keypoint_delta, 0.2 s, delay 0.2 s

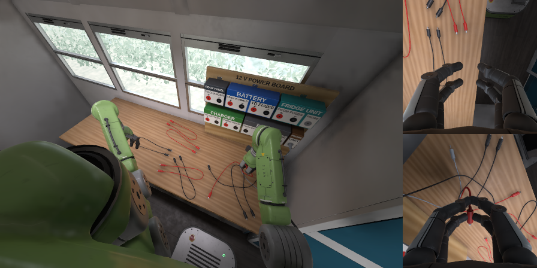R 233 629 311, 2 100 4, -85 3 -52, 0, tips 18 -3 146, 18 5 148, -18 11 145, -18 -11 145. L -363 594 401, 0 100 0, -38 0 -92, 26, tips 18 21 147, 18 -21 147, -18 -21 147, -18 21 147. Base. Camera 817, 0 76 65, 100 0 0

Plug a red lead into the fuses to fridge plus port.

R552476534502500486496499509t500540466i500447444m500449455r500552453 L500500500502500504498500496t500499500i500500500m500500500r500500500 B500500500
